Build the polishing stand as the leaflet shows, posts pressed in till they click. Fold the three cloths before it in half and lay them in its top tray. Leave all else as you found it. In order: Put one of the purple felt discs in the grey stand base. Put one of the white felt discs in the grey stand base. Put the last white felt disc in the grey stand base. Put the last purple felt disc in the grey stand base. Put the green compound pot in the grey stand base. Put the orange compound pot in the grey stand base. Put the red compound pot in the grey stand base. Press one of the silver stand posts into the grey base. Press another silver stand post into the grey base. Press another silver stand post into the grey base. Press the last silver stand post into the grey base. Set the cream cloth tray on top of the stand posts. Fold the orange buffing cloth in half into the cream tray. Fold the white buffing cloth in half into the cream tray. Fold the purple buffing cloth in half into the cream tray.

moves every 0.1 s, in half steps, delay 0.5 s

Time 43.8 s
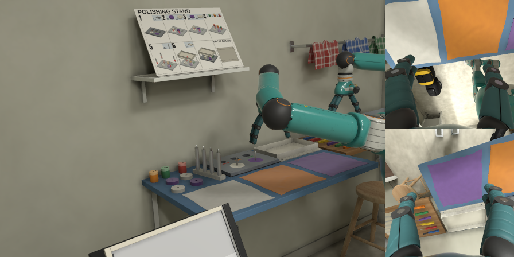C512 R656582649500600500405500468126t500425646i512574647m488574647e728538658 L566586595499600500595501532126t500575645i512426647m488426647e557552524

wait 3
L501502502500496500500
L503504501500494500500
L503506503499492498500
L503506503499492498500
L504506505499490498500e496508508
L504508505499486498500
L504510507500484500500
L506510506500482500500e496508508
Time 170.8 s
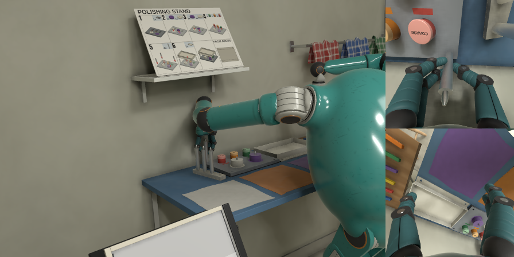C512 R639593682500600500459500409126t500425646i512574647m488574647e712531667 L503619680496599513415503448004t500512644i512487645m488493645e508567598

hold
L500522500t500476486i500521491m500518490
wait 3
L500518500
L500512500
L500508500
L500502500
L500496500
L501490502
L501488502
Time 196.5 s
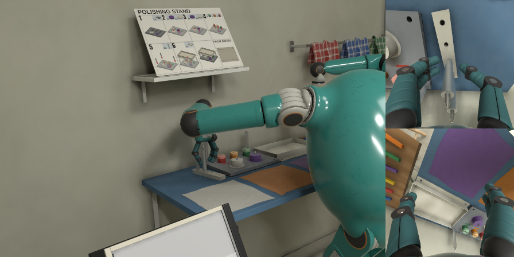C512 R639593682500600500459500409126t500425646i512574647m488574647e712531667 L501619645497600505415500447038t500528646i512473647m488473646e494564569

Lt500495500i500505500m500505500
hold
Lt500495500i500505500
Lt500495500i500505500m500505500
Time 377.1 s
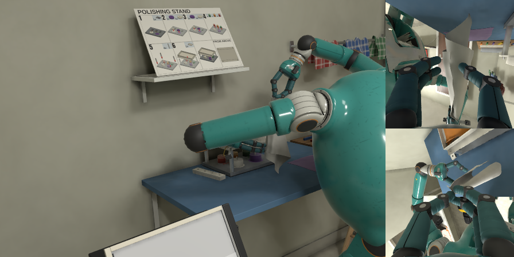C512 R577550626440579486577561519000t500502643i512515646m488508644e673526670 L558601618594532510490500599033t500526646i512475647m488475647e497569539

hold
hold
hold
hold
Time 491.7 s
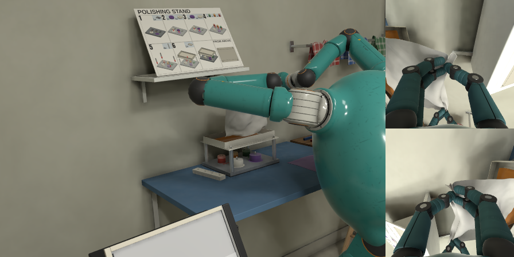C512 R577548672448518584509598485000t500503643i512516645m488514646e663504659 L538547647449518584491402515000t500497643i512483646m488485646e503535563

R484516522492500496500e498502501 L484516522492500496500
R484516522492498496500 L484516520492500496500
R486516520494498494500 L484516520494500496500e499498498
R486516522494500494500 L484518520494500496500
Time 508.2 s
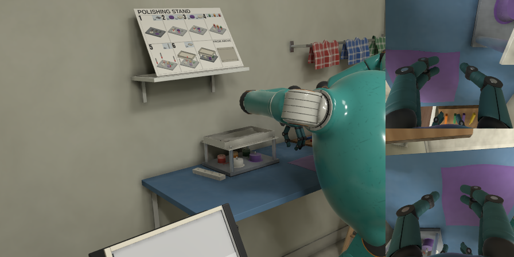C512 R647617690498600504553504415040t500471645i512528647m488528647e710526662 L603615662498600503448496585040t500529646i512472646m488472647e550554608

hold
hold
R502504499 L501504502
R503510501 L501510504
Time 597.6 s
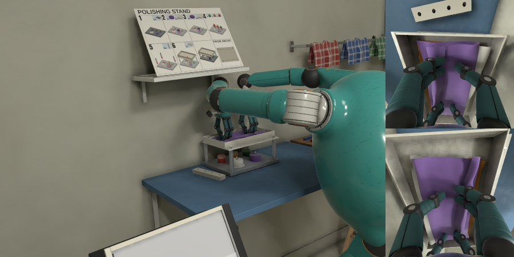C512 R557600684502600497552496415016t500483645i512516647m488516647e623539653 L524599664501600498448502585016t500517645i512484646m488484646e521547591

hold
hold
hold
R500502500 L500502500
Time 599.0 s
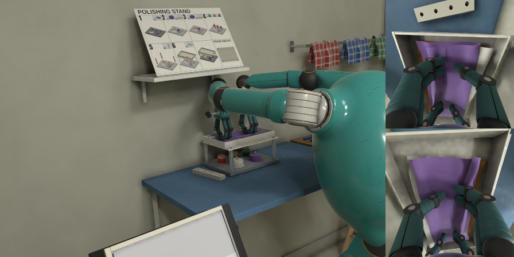C512 R557601684503600494552493415016t500483645i512516647m488516647e620542650 L524601665504600494448507585016t500517645i512484646m488484646e524548594

Rt500497500i500502500m500502500 L503504497t500503501i500497501m500496501
R503502497t500496500i500502500 L503502497501500502500t500503500i500496501m500495501
R503502497t500494500i500503500m500503500 L501502496t500505500i500494501m500493500
R503502497500500500500i500503500m500503500 L501504496i500494501
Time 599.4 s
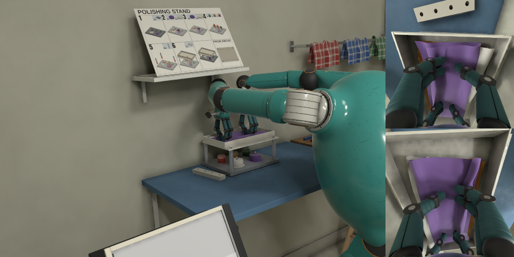C512 R557602684503600494552493415016t500483645i512516647m488516647e620542651 L524601665504600494448507585016t500517645i512484646m488484646e524548594

R501502497t500494501i500504500m500505500 L502502495502500499500t500506501i500492501m500493501
R501502497m500505500 Lt500506501i500492501m500494501
R503502497503500501500t500493501i500505500m500507500 L501504497t500507501i500490501m500492501
R503502497i500505501 L503504497501500502500t500506500
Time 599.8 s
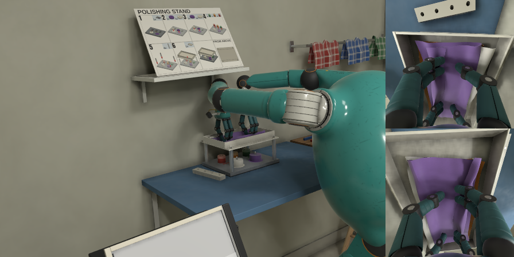C512 R557602683503600495552494415019t500481645i512517646m488517647e621541652 L525601664503600495448506585020t500520645i512483646m488482647e523548593

Rt500493501i500507501m500507501 L502502495t500508500i500491500m500492500
R501504497t500495501i500506501m500506501 L501504496
R501502497t500494500i500507500m500506500 L501504496502500499500t500508500i500492500m500492500
R503502497i500506500m500505500 L501502497
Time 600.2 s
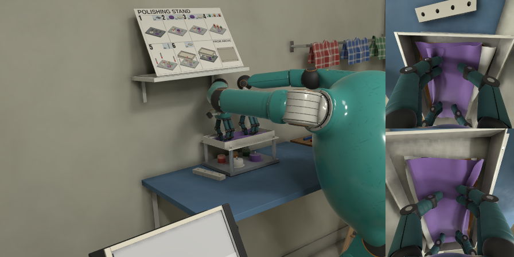C512 R558602682503600495552495415026t500478645i512520646m488520646e623541653 L525601663503600496448505585029t500524645i512478647m488477646e522548592

R501504497501500502500t500494500i500507500m500505500 L501502497503500501500t500508501i500494501m500494501
R501502497503500501500m500504501 L501502497t500500501i500499500m500500501
R501502497t500494501i500506501m500505501 L503504497t500493499i500505499m500505499
R501502497t500494501 L502504495t500488498i500509499m500509499
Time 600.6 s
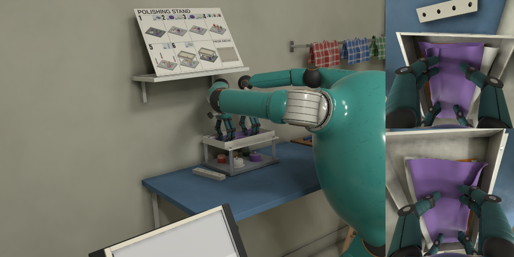C512 R558602682503600497552496415037t500472646i512526647m488527646e625540655 L526601662502600496448504585042t500529645i512470646m488471646e520548591

R503504497t500493500i500507500m500505500
R503504497501500502500t500494500i500506500 L501502497503500501500t500498500i500502500m500502500
Rt500494500i500506500m500504500 L501502497t500509502i500494501m500494501
R502502499t500496500 L501504496t500512502i500492501m500491501
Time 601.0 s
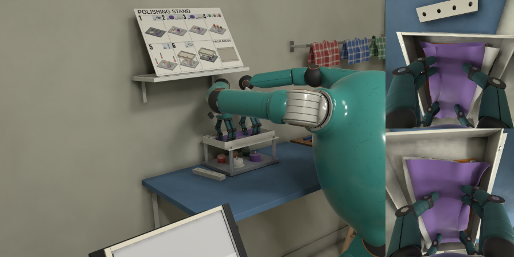C512 R559602681502600498552497415043t500470645i512529646m488530646e627539656 L526601662501600497448503585049t500533646i512467646m488468647e519548590

R501502497502500499500t500504500i500497500m500497500 L501504496i500492501
R501502497t500509499i500492499m500493499 L501504497t500509500i500491500m500490500
R501502497t500510499i500491499m500492499 L501504497t500509500i500491500m500490500
R502504499t500505499i500495499m500495499 L502504495t500509500i500491500m500490500
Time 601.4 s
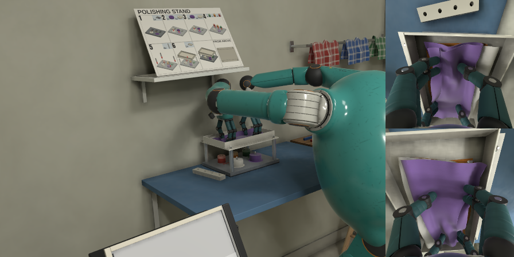C512 R559602680501600498552498415052t500465645i512534646m488534647e628538657 L527601661501600498448502585034t500524644i512474646m488474646e518548589

R502500499i500498500m500498500 Lt500509500i500492500m500495500
R502494499t500497501i500502501m500503501 Lt500507500i500498500m500499500
R500490500t500493501i500506501m500506501 Li500501500m500500501
Rt500491501i500507501m500507501 Lt500498500m500502500
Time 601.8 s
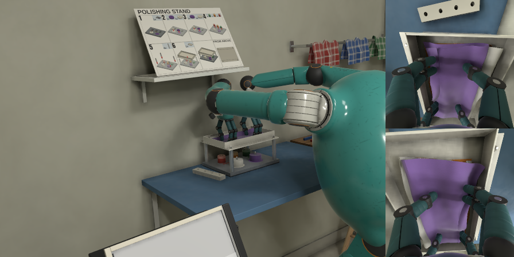C512 R559602680501600499552498415045t500469645i512532646m488531646e629538657 L527601660501600499448501585053t500535645i512465646m488465646e518548588

R497496499i500505500 Lt500492500i500505500m500505500
Rm500503500 L500504500t500487499i500507500m500508499
Rt500499500 Lt500488499i500507499m500507499
Li500506499m500505499
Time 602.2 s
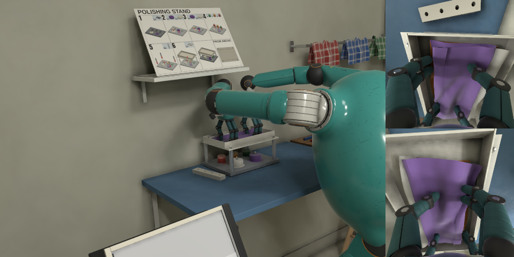C512 R560601680502600499552498415042t500471645i512530646m488529646e630537658 L527601660501600499448501585067t500543645i512459646m488460646e517549587

Li500504500m500504500
R500502500
R500504500 Lt500499501
hold
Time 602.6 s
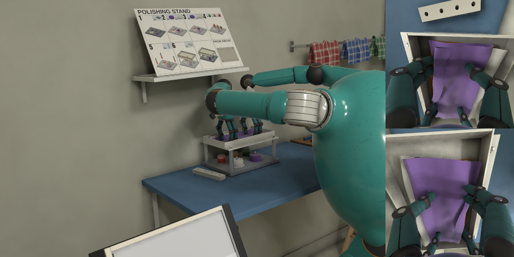C512 R560601679501600499552498415055t500463645i512535646m488535647e629537658 L527601660500600499448501585055t500536645i512464646m488465646e517549587

R500504500 L500504500
hold
hold
R500500500
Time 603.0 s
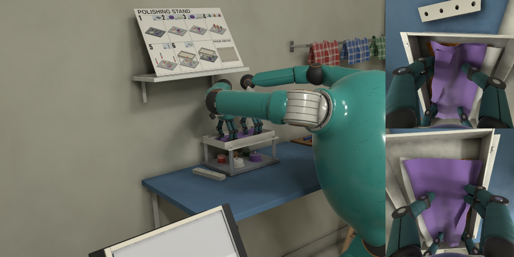C512 R560601679501600499552498415055t500463645i512536646m488535647e629537658 L527601660500600499448501585045t500531644i512468646m488469646e517549587

hold
L499504498
L499500498500500500500t500501500
L501496497503500501500m500499500
L503490497508500504500
L502484495511500507500
L504482492514500510500
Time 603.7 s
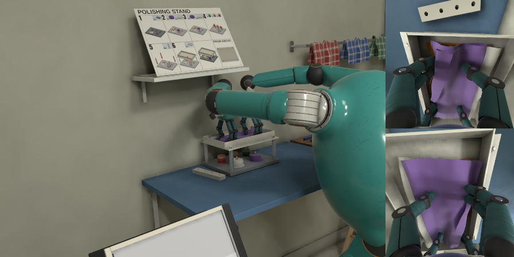C512 R560601679502600499552498415055t500463645i512536646m488535647e629537658 L527601660500600499448501585045t500531645i512469646m488470646e517549587

L504486494518500511500
L504488494520500510500
L504486494521500512500t500501500
L504484494519500513500
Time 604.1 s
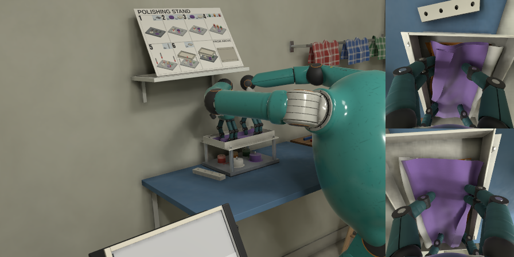C512 R560601679501600499552498415055t500463645i512536646m488535647e629537658 L528600659499600502448498585046t500532645i512469646m488469646e516548586

L506484494519500513500i500499500m500499500
L508482493521500512500
L510480492520500510500t500503500i500496500m500496500
L515484495515500506500
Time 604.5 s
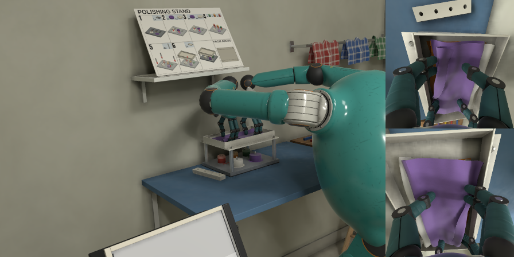C512 R560601679501600499552498415055t500463645i512536646m488535647e629537658 L528597658490598517449481584046t500532645i512469646m488469646e510546578

L518490498507500502500t500504501m500496501
L521496499502500495500t500505501i500496501m500495501
L525500500499500492500t500504500
L527502499497500491500t500506500i500494500m500494500
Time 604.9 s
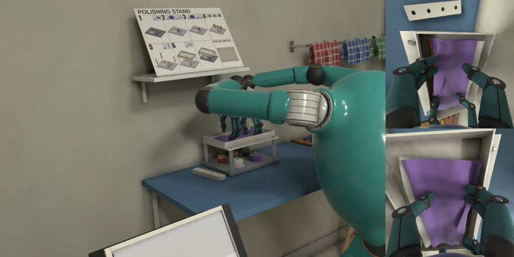C512 R560601679501600499552498415055t500463645i512536646m488535647e629537658 L530593657482594529451465580047t500533645i512468646m488469646e507545574

L528502501497500491500t500503500i500497500m500497500
L525502500499500490500t500507500i500493500m500493500
L525504500499500490500t500503500i500497500m500497500
L528506501497502491500t500508500i500492500m500492500
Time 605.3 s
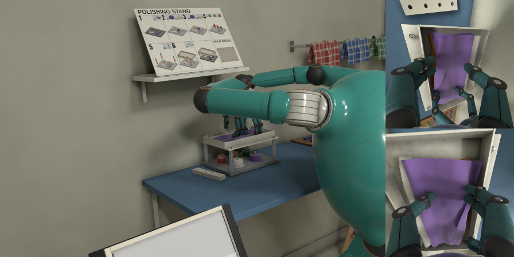C512 R560601679501600499552498415055t500463645i512536646m488535647e629537658 L533591657480591536451459577056t500537646i512465646m488464647e506544573

L526510502497502491500t500503500i500496500m500497500
L524512502497502491500t500508500i500491500m500492500
L524514502497500491500t500503500i500496500m500497500
L522512503497500491500t500508500i500492500m500492500
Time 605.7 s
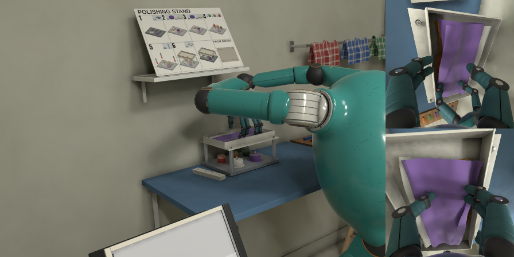C512 R560601679501600499552498415055t500463645i512536646m488535647e629537658 L539591657487593535449463578066t500542646i512460647m488459647e507545574

L522514503497502491500t500503500i500497500m500497500
L520512502497502492500t500507500i500493500m500493500
L515510501498500494500t500502500i500498500m500498500
L511506502499500496500t500504499i500496499m500495499
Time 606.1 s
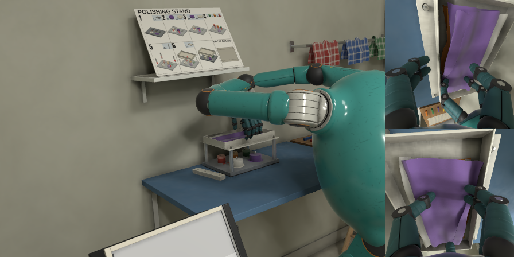C512 R560601679502600499552498415055t500463645i512536646m488535647e629537658 L545593657494594533447469579079t500549646i512453647m488453647e508547576

L507504502
L504502501499500498500
L500500500t500501500m500499500
Li500499500
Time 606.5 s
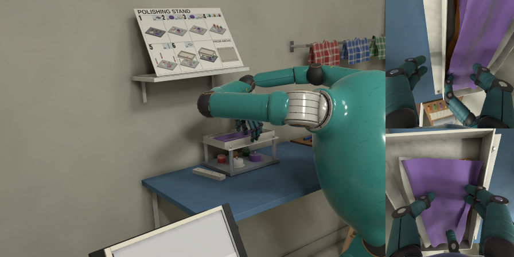C512 R560601679502600499552498415055t500463645i512536646m488535647e629537658 L550596657500595531446474580091t500555646i512446647m488447647e510549578

hold
L500500500
L500502500
L502504499498500501500
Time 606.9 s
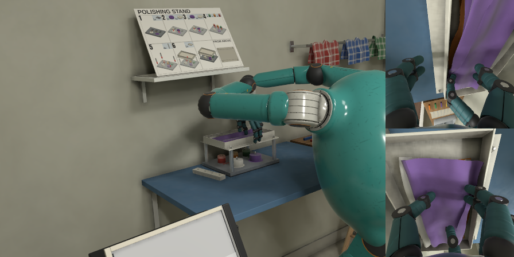C512 R560601679501600499552498415055t500463645i512536646m488535647e629537658 L552597658502595530445476580099t500558645i512443646m488442646e510550579

L504508499
L504512499497502499500
L503516497497502497500
L503516497
L507516496497500499500
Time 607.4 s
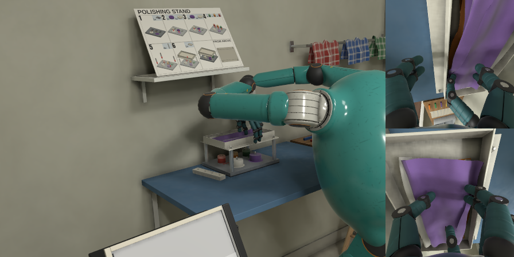C512 R560601679501600499552498415055t500463645i512536646m488535647e629537658 L551597658502595530445476580100t500559645i512442646m488442646e510550579

L510516492495502498500
L511510490
L511506488497500499500
L510502486
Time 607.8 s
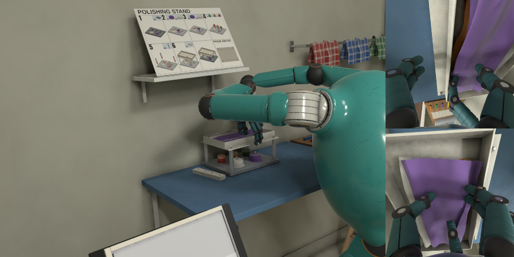C512 R560601679502600499552498415055t500463645i512536646m488535647e629537658 L552600657504596528446479581100t500559645i512442646m488442646e510552579

L509500484
L507498483
L504498482497500499500
L498498482
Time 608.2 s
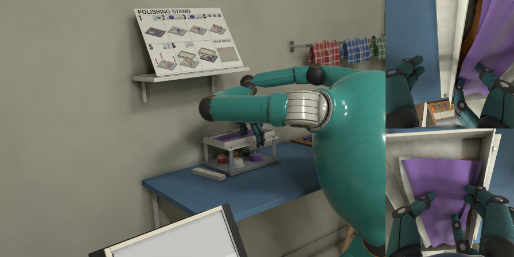C512 R560601679502600499552498415055t500463645i512536646m488535647e629537658 L554602655505597525446481582100t500559645i512442646m488442646e511553579

L494498483
L492500484
L489500485499500503500
L485498488
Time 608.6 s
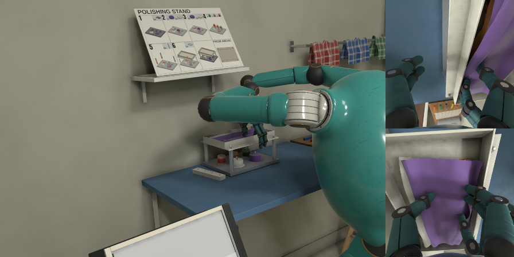C512 R560601679501600499552498415055t500463645i512536646m488535647e629537658 L556602652505597525446482582100t500559645i512442646m488442646e510553578

L484498491497500503500
L484498491497500503500
L484498491
L485498488499500503500
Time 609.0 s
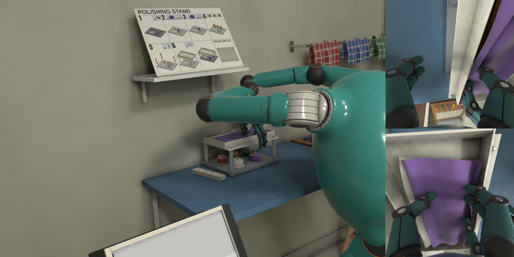C512 R560601679501600499552498415055t500463645i512536646m488535647e629537658 L555602648505597524446482582100t500559645i512442646m488442646e508553576

L485498488498500505500e495488491
L484498491e495488491
L484498491499500503500
L484500491497500503500
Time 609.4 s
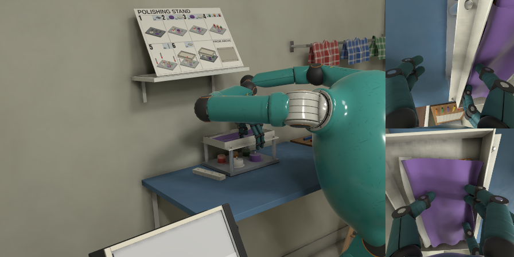C512 R560601679501600499552498415055t500463645i512536646m488535647e629537658 L551602646503597523446482582100t500559645i512442646m488442646e507552574

L484500491
L484500491499500503500
L483500489499500503500
L483500489497500503500
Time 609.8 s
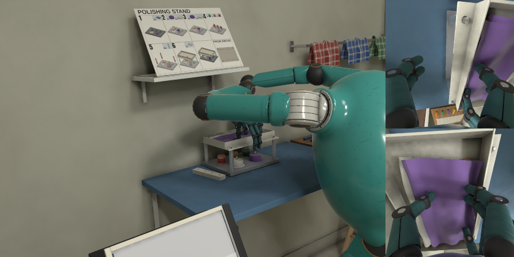C512 R560601679501600499552498415055t500463645i512536646m488535647e629537658 L548601644500598522446482583100t500559645i512442646m488442646e505550571

L484500491497500503500
L485500493499500503500
L486500490499500503500
L489500491499500503500
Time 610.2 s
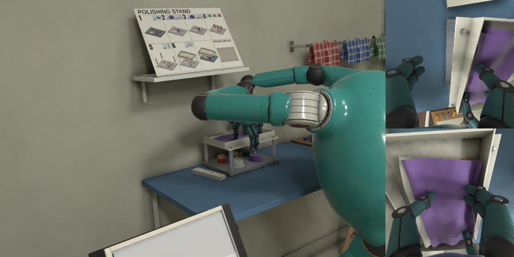C512 R560601679501600499552498415055t500463645i512536646m488535647e629537658 L545601641499598520447482583100t500559645i512442646m488442646e504549569

L489500493499500503500
L492502496499500503500
L495502498
hold
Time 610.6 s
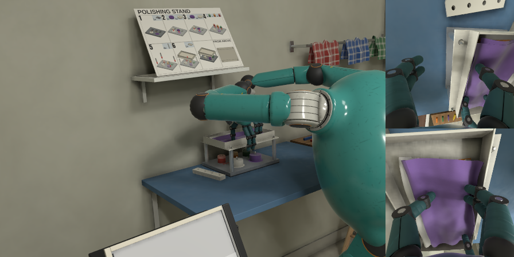C512 R560601679501600499552498415055t500463645i512536646m488535647e629537658 L541601639496598519447482583100t500559645i512442646m488442646e503549567

hold
hold
L500496500t500501500m500499500
L501494502t500502500i500498500m500498500
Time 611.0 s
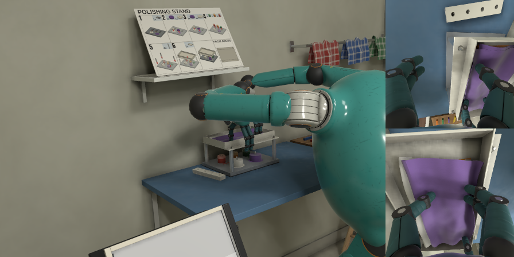C512 R560601679501600499552498415055t500463645i512536646m488535647e629537658 L539601638495598518448482583100t500559645i512442646m488442646e502548565

L501490504497500499500
L502488506t500503500i500496500m500497500
L501486510497502497500t500503500m500497500
L501486515t500503500i500497500m500497500
L501490516497500497500t500505500i500496500m500495500
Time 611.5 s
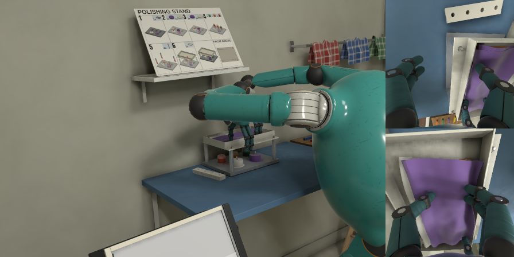C512 R560601679502600499552498415055t500463645i512536646m488535647e629537658 L539601638495598518448482583101t500559645i512442646m488442647e502548565

L504494518496500495500t500503500i500497500m500497500
L503496520498500494500t500505500i500494500m500494500
L503496522498500494500t500502500i500497500m500498500
L503498522496500495500t500505500i500495500m500495500
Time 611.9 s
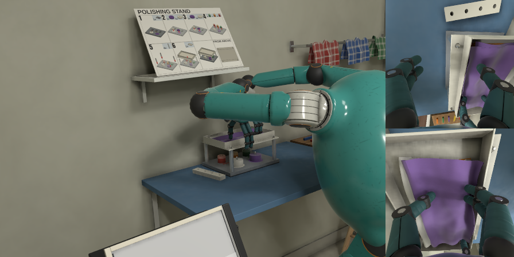C512 R560601679502600499552498415055t500463645i512536646m488535647e629537658 L539598640496599516448485584107t500563645i512438646m488439647e503547567

L501498521497500497500t500502500i500498500m500498500
L501502521499500496500t500504500i500497500m500496500
L501504521499500496500i500498500
L503504520497502497500t500503500i500497500m500497500
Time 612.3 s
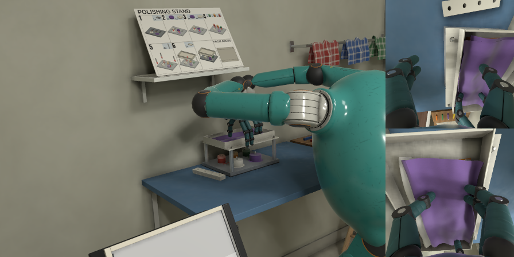C512 R560601679502600499552498415055t500463645i512536646m488535647e629537658 L540597644500599514447488584118t500568645i512433646m488433647e505547570

L501502521497502497500t500503500i500497500m500498500
L500506519t500502500
L499512515499500498500
L499516511499500498500
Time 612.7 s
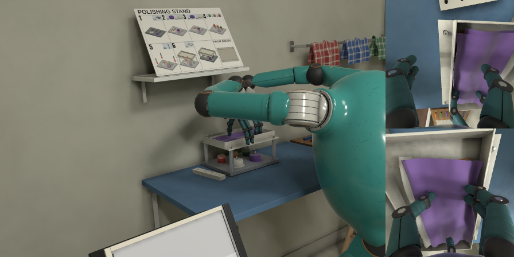C512 R560601679502600499552498415055t500463645i512536646m488535647e629537658 L540597649504599511447492584126t500573645i512429646m488428646e508548575

R499502503 L499518509497500499500
R496502506 L498514511
R494502508 L494508513
R495500510 L492502513
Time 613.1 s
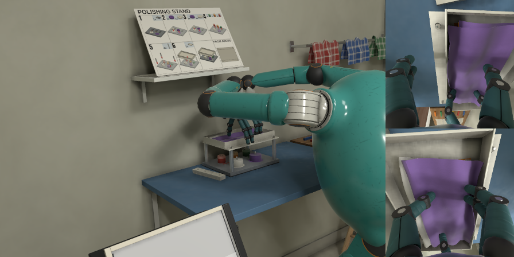C512 R560601679502600499552498415055t500463645i512536646m488535647e629537658 L541598652505599510448495585126t500575645i512426646m488426646e510549578

R494500508 L493500511
R496500506 L496500508
L498500505
R499500503
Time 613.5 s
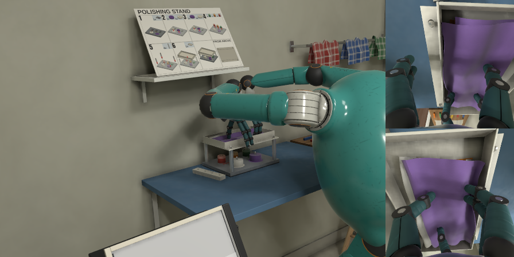C512 R559602680501600499552498415055t500463645i512536646m488535647e629538657 L540601655506599508448496585126t500575645i512426646m488426646e511550580

hold
hold
hold
R500496500501500502500 L500496500502500499500
